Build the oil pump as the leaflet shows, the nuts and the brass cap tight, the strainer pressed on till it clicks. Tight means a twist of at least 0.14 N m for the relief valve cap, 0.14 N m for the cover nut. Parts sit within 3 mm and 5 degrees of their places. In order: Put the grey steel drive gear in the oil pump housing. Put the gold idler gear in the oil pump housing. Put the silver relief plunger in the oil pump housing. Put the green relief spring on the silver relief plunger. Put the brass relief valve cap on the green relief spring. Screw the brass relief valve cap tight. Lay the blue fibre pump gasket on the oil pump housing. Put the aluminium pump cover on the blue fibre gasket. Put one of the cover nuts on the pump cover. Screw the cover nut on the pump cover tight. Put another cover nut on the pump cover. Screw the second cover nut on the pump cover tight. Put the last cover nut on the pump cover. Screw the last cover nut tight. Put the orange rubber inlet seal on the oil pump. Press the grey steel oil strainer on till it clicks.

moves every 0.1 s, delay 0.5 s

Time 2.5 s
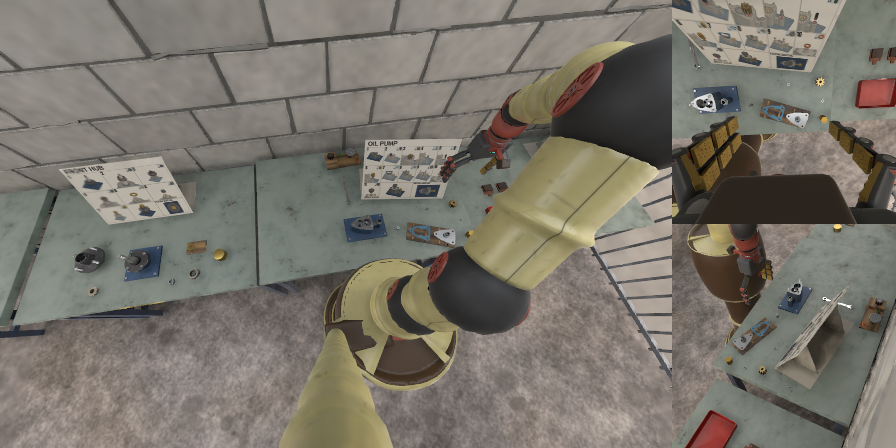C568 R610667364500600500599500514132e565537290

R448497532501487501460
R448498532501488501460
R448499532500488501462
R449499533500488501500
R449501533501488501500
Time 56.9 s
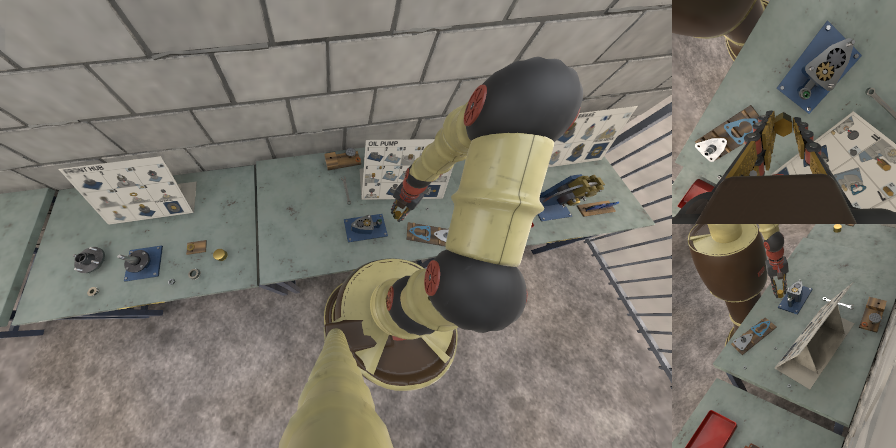C568 R562716350501600500420501561028e554552307

R501501499
hold
hold
hold
hold
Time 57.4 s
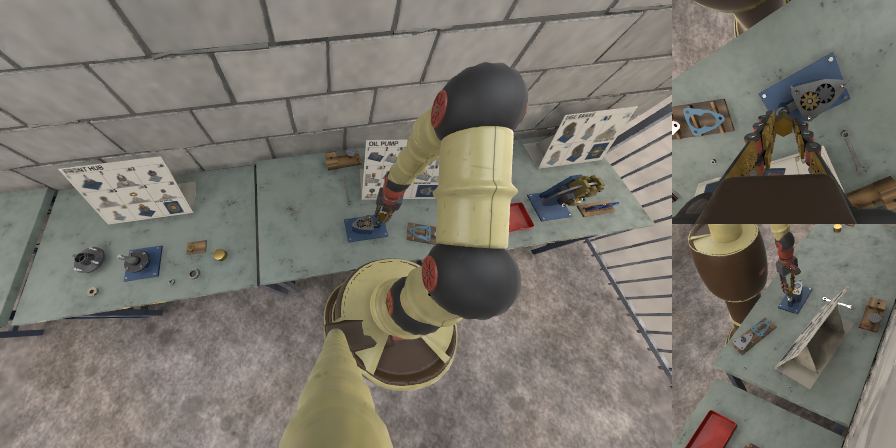C568 R550724351500600500405500530028e548558313

R501499500
R502499500
hold
hold
hold
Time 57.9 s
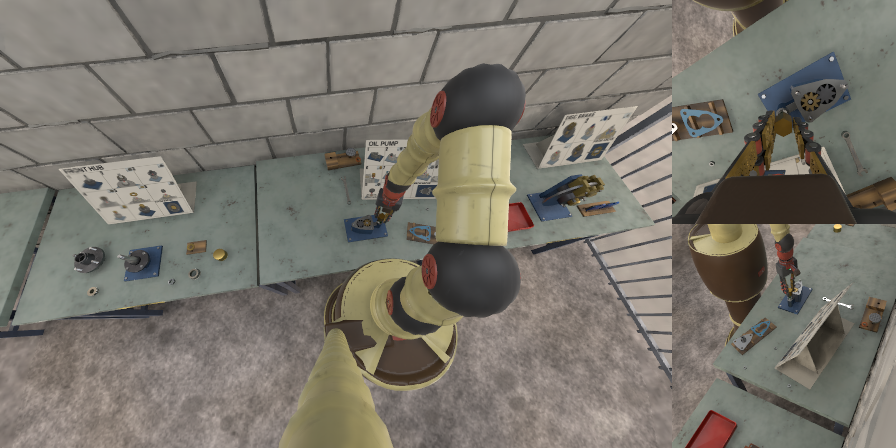C568 R550725351500600500405500530028e548558314

R500499499
R500500499
R500502499
R500502499
R501502499
R501503499
R501504499
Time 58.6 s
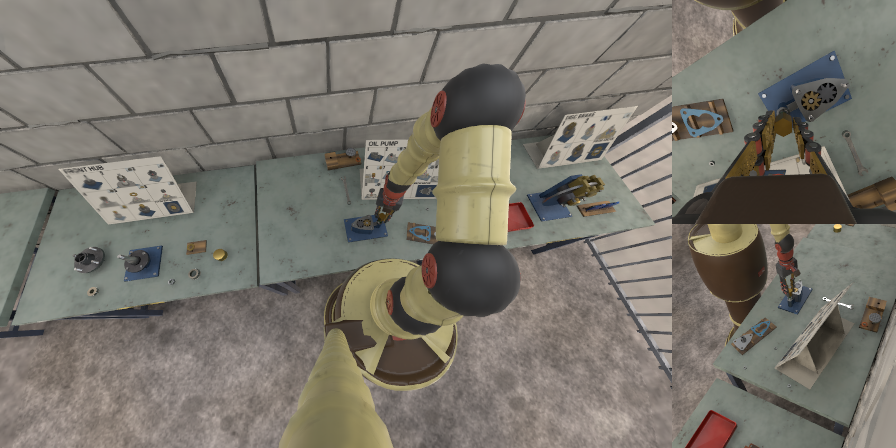C568 R550725351500600500405500530028e548558314

R500504499
R500504499
R500504498
R501504498
R501504499
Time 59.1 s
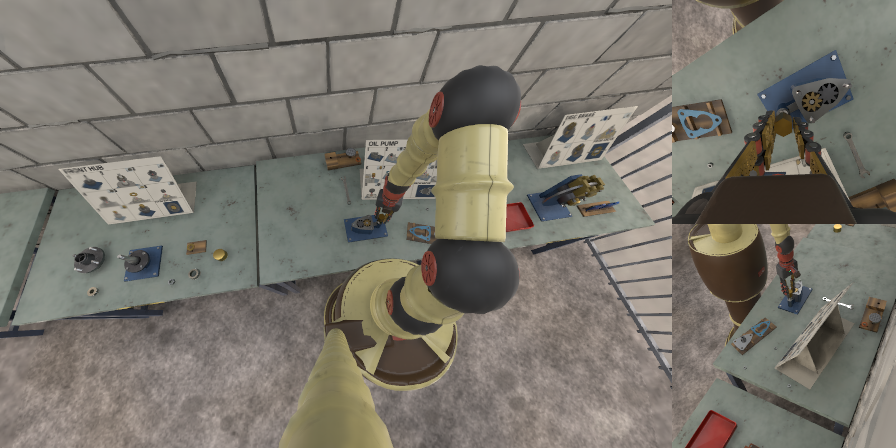C568 R550728351500600500405500530028e548560316

hold
R500500500
hold
hold
hold
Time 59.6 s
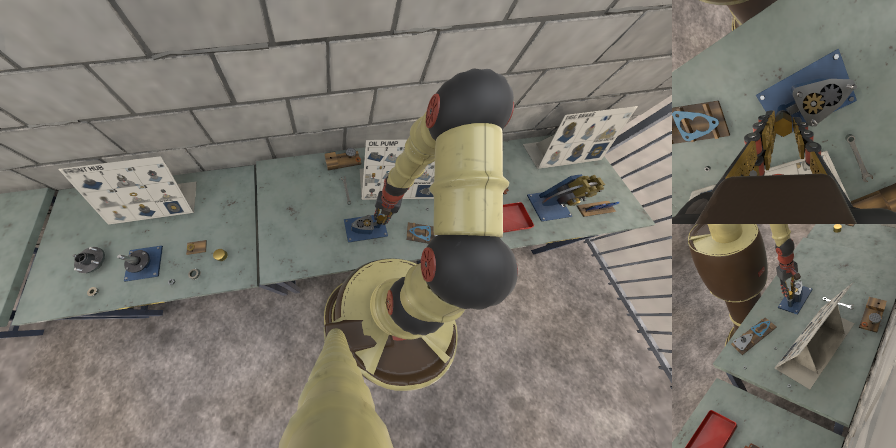C568 R550731351500600500405500530028e548562318

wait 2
R501499499500510500500
R501500499500526500500
R500500499501538500500
R500499499501542500500
R500499499500542500500
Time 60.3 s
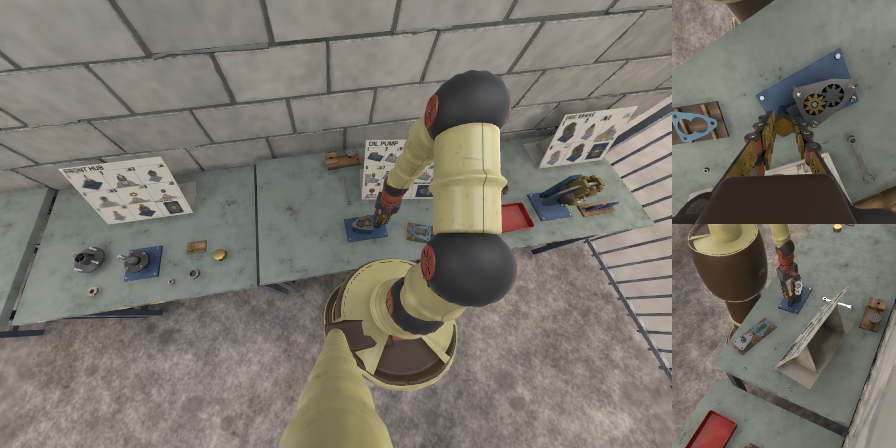C568 R550732351500600500405500530028e548563319

R501499499500542500500
R501500500500542500500
R500500499500542500500
R500499499500542500500
R500499499500542500500
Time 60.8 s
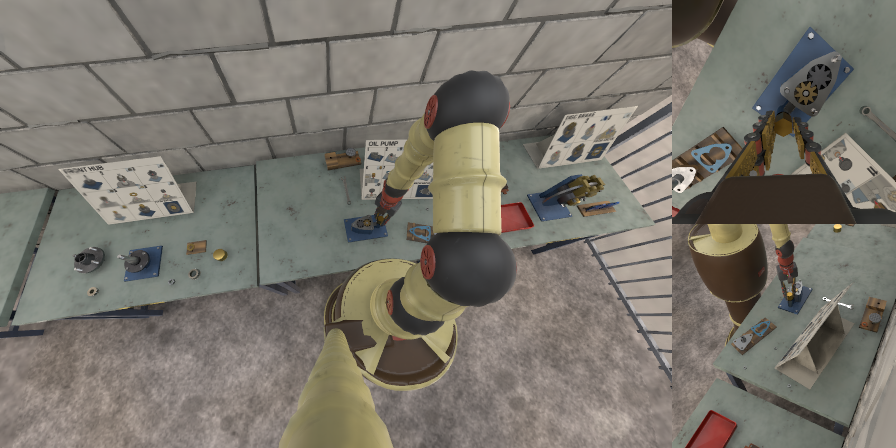C568 R550732351500600501431499572028e548564319

R500499499500542501500
R500500499500542501500
R500499499500542500500
R500499499500542500500
R500499499500542500500
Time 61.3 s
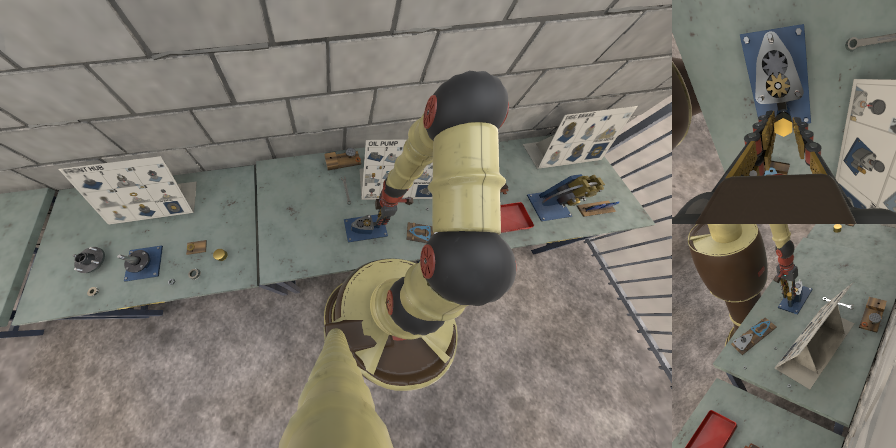C568 R550733351500600501503499600028e548564320

R500499499500542501500
R500499499500543501500
R499499499500543500500
R499500499500542500500
R499499499500542501500
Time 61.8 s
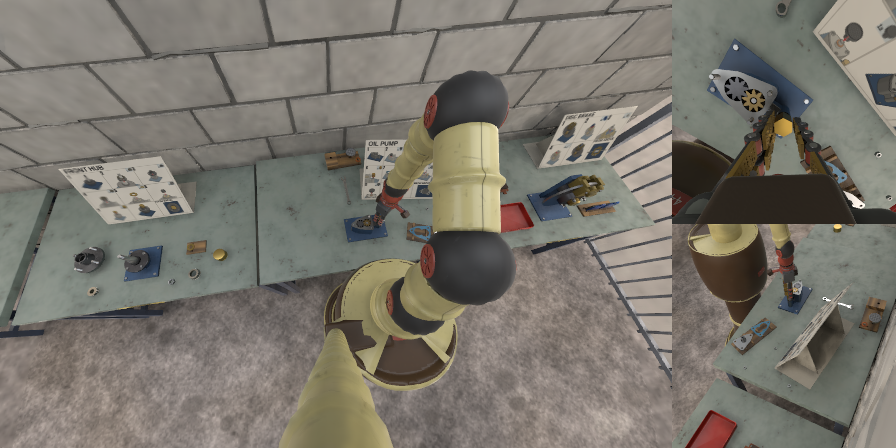C568 R551733351500600500573499568028e548564320

R499499499500542501500
R499499499500542500500
R499499499501542500500
R499499499501543500500
R499499499501543500500
